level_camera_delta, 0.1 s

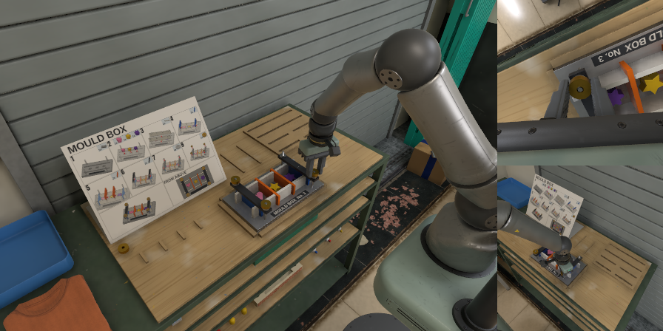R 208 702 806, 0 100 0, -93 0 -37, 27. Camera 807, 0 64 77, 100 0 0

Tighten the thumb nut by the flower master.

R500500501500499500511
